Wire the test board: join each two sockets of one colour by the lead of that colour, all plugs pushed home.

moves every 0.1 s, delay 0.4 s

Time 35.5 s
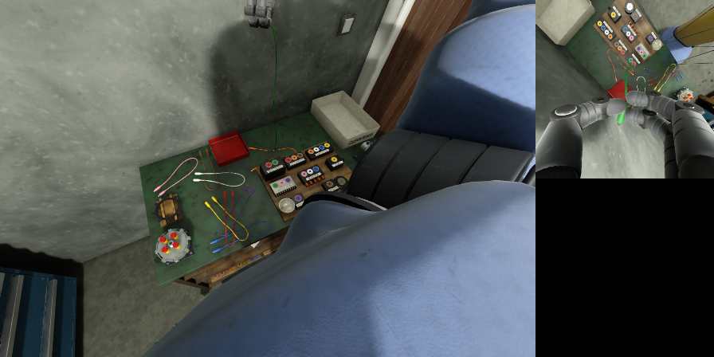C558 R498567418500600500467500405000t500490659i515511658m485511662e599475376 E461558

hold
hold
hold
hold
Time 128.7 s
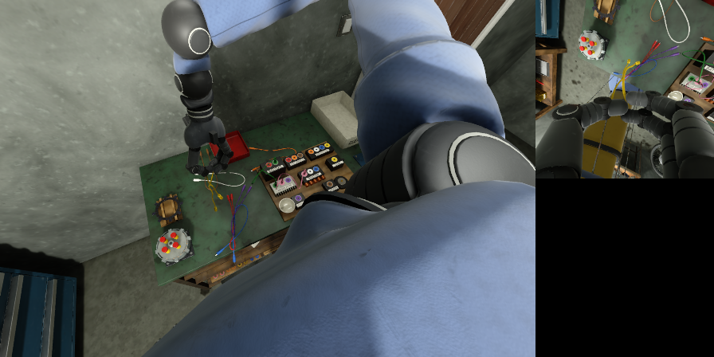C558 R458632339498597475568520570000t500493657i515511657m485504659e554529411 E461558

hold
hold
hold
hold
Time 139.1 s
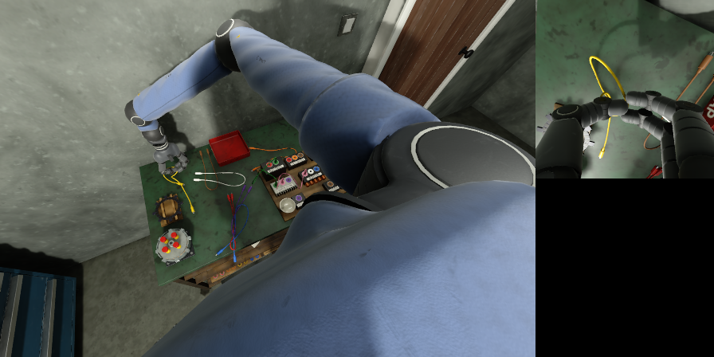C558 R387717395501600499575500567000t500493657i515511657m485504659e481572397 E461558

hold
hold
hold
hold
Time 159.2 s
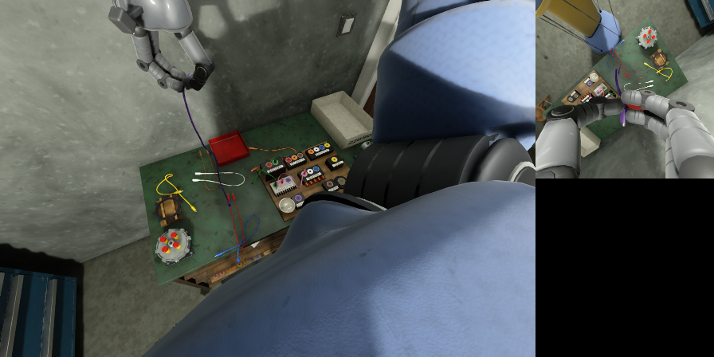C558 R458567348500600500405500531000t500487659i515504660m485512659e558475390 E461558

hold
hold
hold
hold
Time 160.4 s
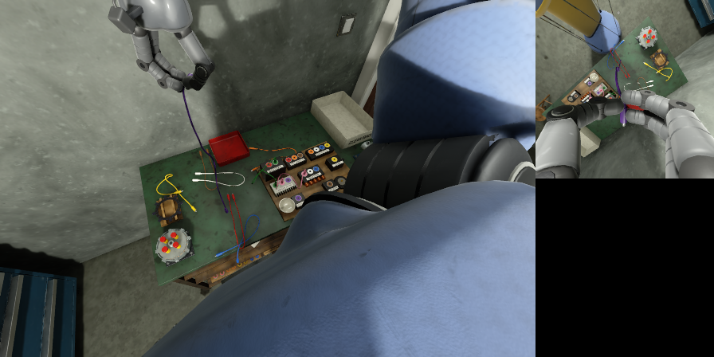C558 R458567348500600500405500531000t500487659i515504660m485512659e558475390 E461558

hold
hold
hold
hold
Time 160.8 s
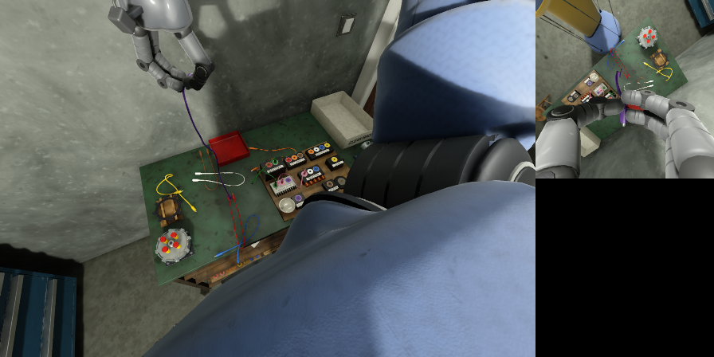C558 R458567348500600500405500531000t500487659i515504660m485512659e558475390 E461558

hold
hold
hold
hold
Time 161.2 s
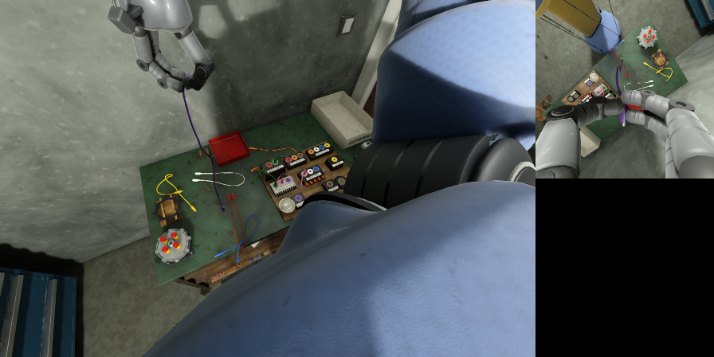C558 R458567348500600500405500531000t500487659i515504660m485512659e558475390 E461558

hold
hold
hold
hold
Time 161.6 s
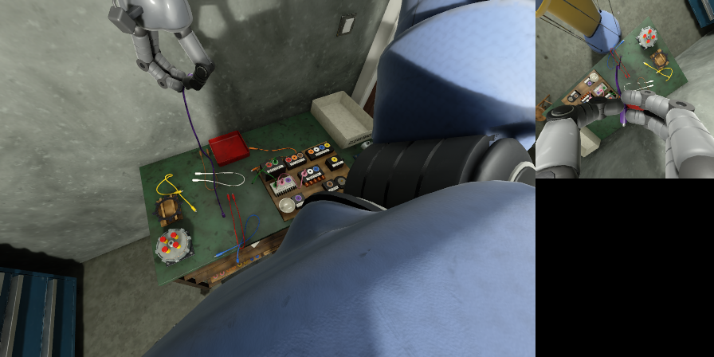C558 R458567348500600500405500531000t500487659i515504660m485512659e558475390 E461558

hold
hold
hold
hold
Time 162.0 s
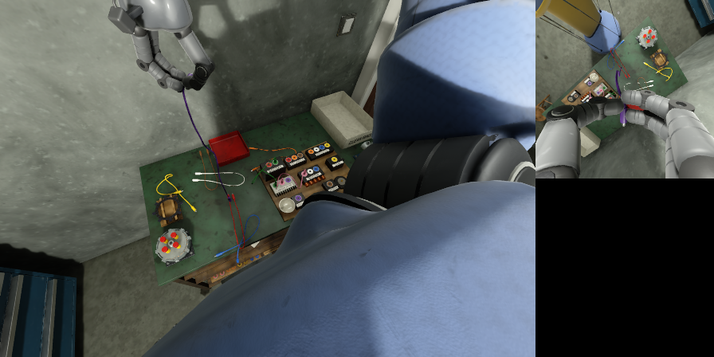C558 R458567348500600500405500531000t500487659i515504660m485512659e558475390 E461558

hold
hold
hold
hold
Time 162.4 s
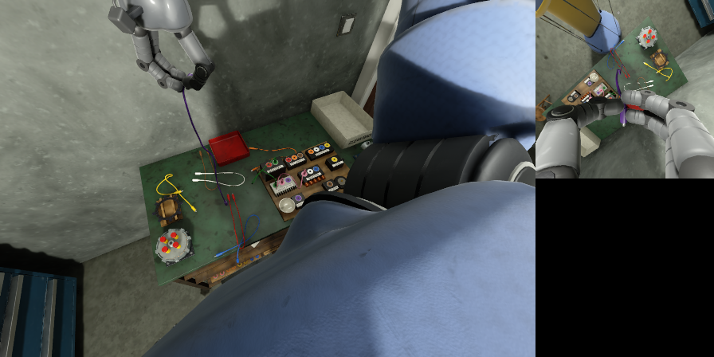C558 R458567348500600500405500531000t500487659i515504660m485512659e558475390 E461558

hold
hold
hold
hold
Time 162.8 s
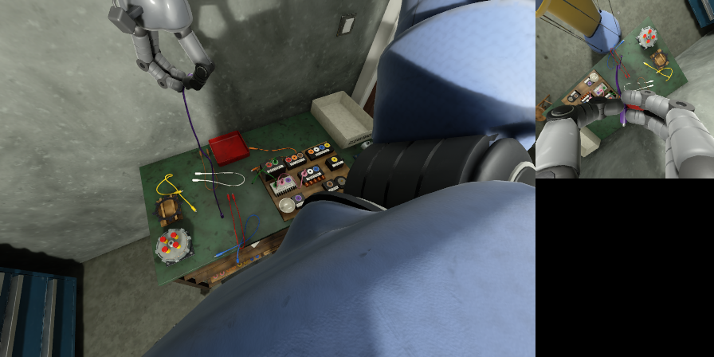C558 R458567348500600500405500531000t500487659i515504660m485512659e558475390 E461558

hold
hold
hold
hold
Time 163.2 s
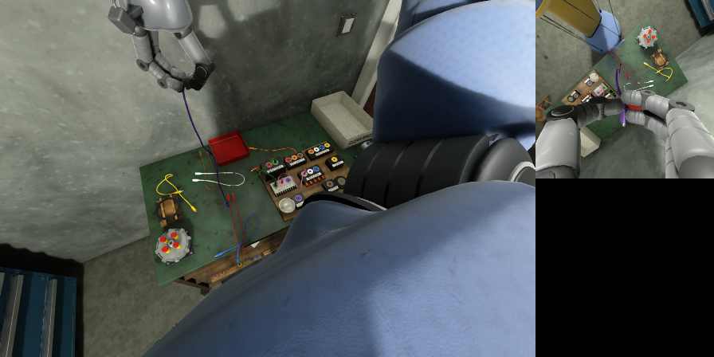C558 R458567348500600500405500531000t500487659i515504660m485512659e558475390 E461558

hold
hold
hold
hold
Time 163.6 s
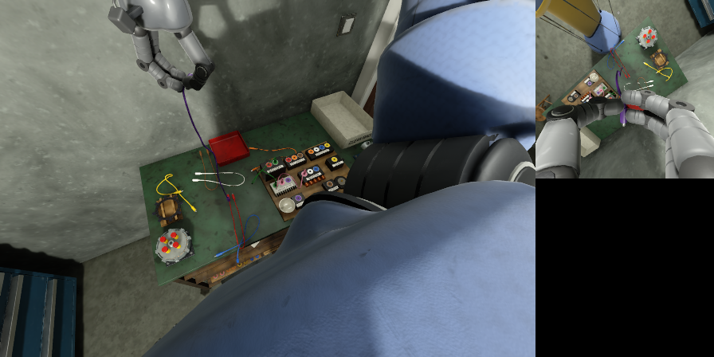C558 R458567348500600500405500531000t500487659i515504660m485512659e558475390 E461558

hold
hold
hold
hold
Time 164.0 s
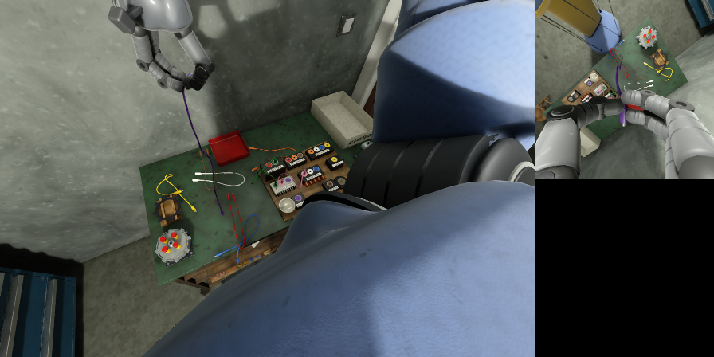C558 R458567348500600500405500531000t500487659i515504660m485512659e558475390 E461558

hold
hold
hold
hold
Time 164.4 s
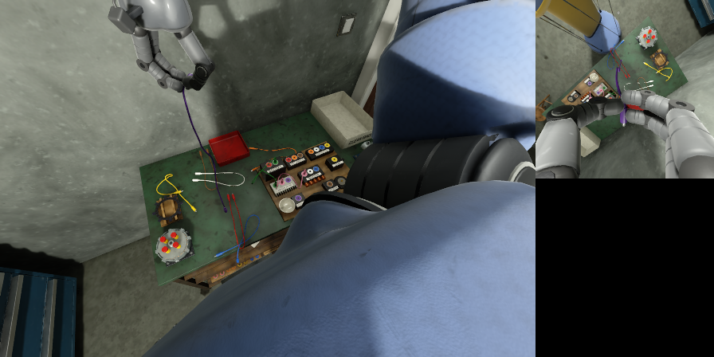C558 R458567348500600500405500531000t500487659i515504660m485512659e558475390 E461558

hold
hold
hold
hold
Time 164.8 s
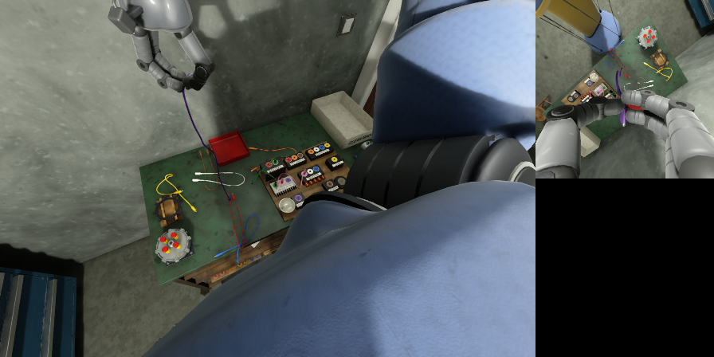C558 R458567348500600500405500531000t500487659i515504660m485512659e558475390 E461558

hold
hold
hold
hold
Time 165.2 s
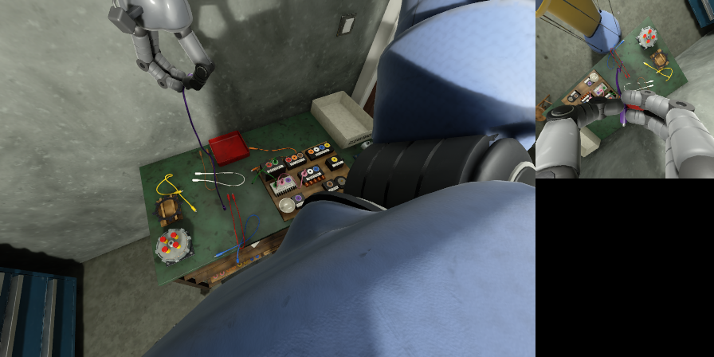C558 R458567348500600500405500531000t500487659i515504660m485512659e558475390 E461558

hold
hold
hold
hold
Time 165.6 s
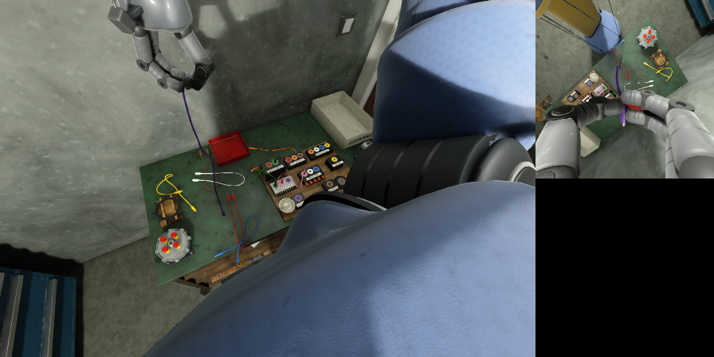C558 R458567348500600500405500531000t500487659i515504660m485512659e558475390 E461558

hold
hold
hold
hold
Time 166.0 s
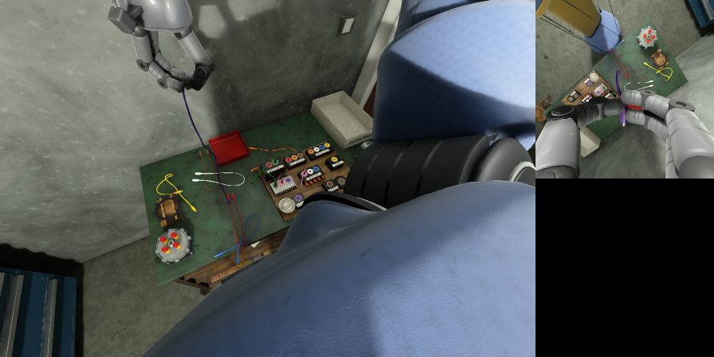C558 R458567348500600500405500531000t500487659i515504660m485512659e558475390 E461558

hold
hold
hold
hold
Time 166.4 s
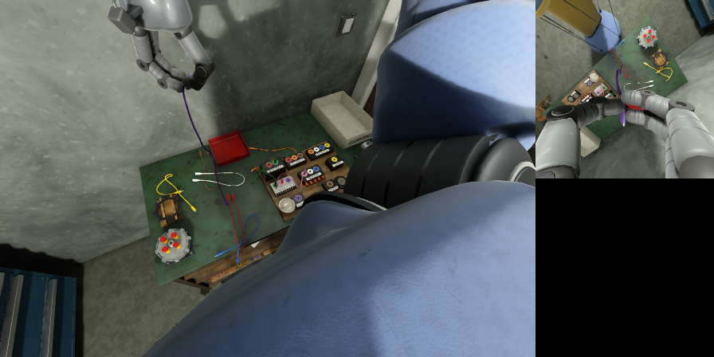C558 R458567348500600500405500531000t500487659i515504660m485512659e558475390 E461558

hold
hold
hold
hold
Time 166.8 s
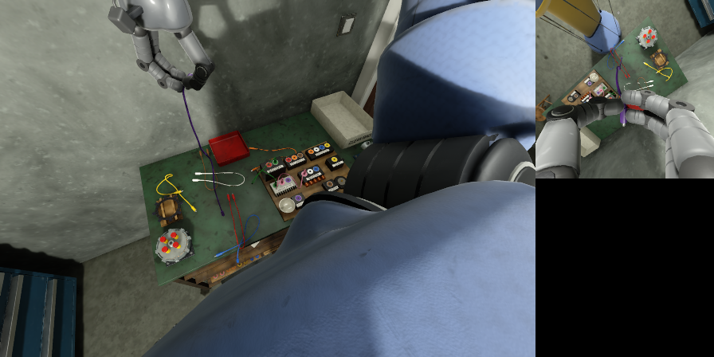C558 R458567348500600500405500531000t500487659i515504660m485512659e558475390 E461558

hold
hold
hold
hold
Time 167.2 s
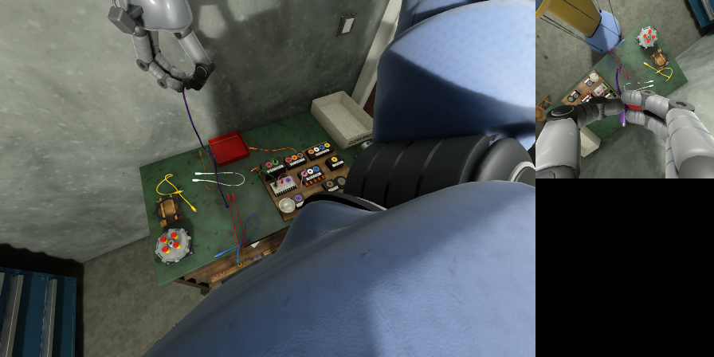C558 R458567348500600500405500531000t500487659i515504660m485512659e558475390 E461558

hold
hold
hold
hold
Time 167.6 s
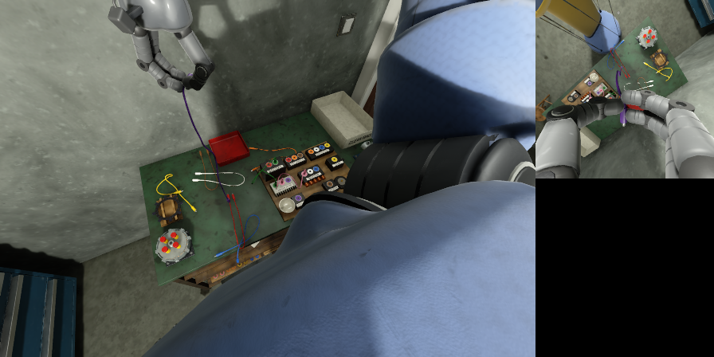C558 R458567348500600500405500531000t500487659i515504660m485512659e558475390 E461558

hold
hold
hold
hold
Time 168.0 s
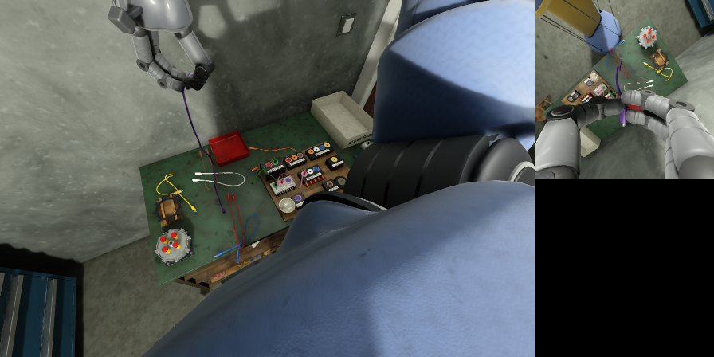C558 R458567348500600500405500531000t500487659i515504660m485512659e558475390 E461558

hold
hold
hold
hold
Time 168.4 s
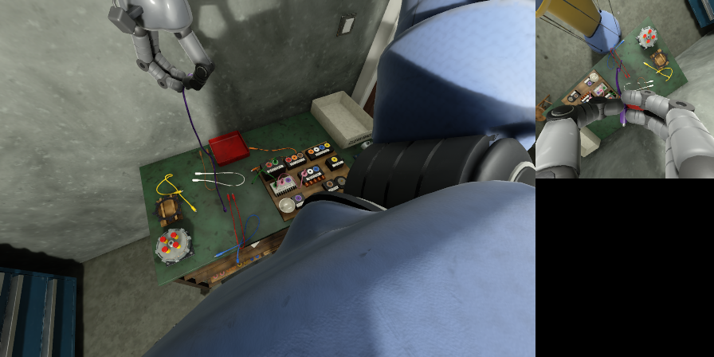C558 R458567348500600500405500531000t500487659i515504660m485512659e558475390 E461558

hold
hold
hold
hold
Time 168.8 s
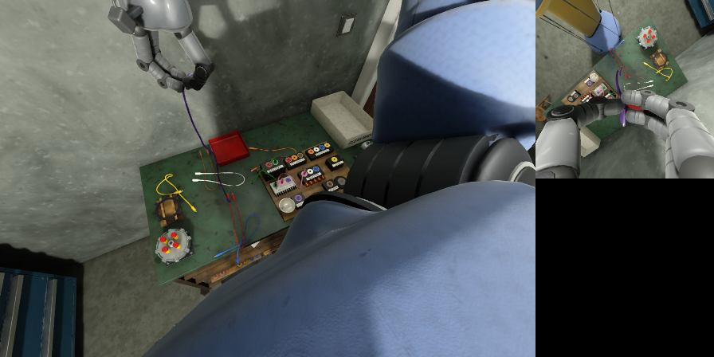C558 R458567348500600500405500531000t500487659i515504660m485512659e558475390 E461558

hold
hold
hold
hold
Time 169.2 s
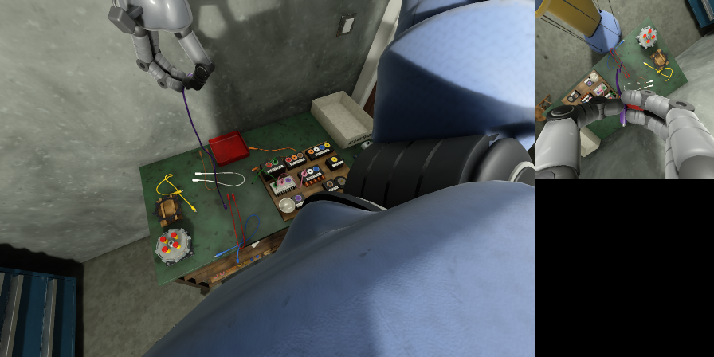C558 R458567348500600500405500531000t500487659i515504660m485512659e558475390 E461558

hold
hold
hold
hold
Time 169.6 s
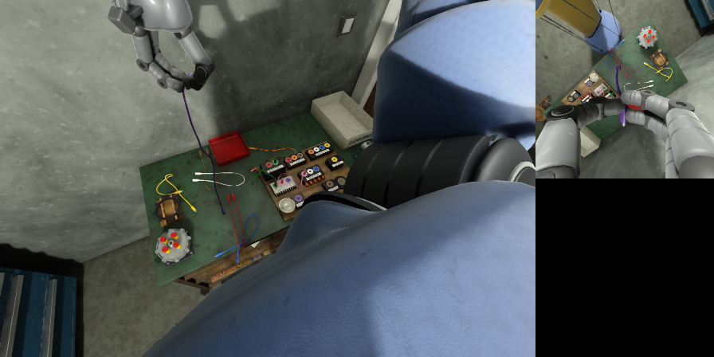C558 R458567348500600500405500531000t500487659i515504660m485512659e558475390 E461558

hold
hold
hold
hold
